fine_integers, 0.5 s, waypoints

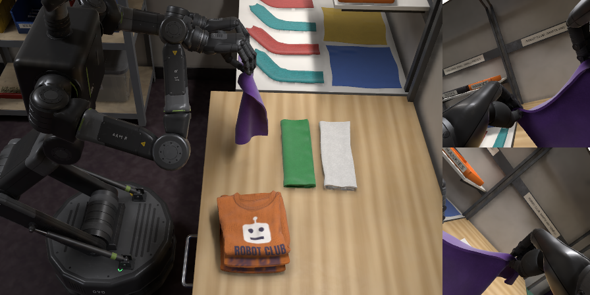R 539 -75 1159, 55 -16 -82, 83 14 54, 0, tips 14 36 125, 21 51 126, 2 52 126, -13 47 122, -28 49 109. L 532 97 1092, 65 -26 -72, -76 -24 -60, 0, tips 16 -40 124, 21 -50 126, 3 -46 125, -13 -47 122, -28 -49 109. Base. Camera 514 -1153 2009, -3 68 -74, 100 4 0
53924,-7544,115893,17271,18990,3575,43,1406,3586,12484,2139,5104,12588,208,5155,12586,-1275,4718,12188,-2801,4936,10935,53164,9685,109170,-20551,17600,-10412,0,1600,-4020,12435,2142,-5034,12567,324,-4619,12503,-1293,-4725,12193,-2765,-4876,10900,0,0,0

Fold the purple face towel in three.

52575,-9077,114593,17330,20642,4915,0,2127,8224,9737,1785,2294,11172,508,3871,11899,-1275,4785,12170,-2789,4963,10934,52381,9473,112368,-18440,20363,-7350,43,2180,-8344,9717,1786,-2255,11040,580,-3410,11771,-1293,-4720,12193,-2758,-4872,10900,0,-11,1
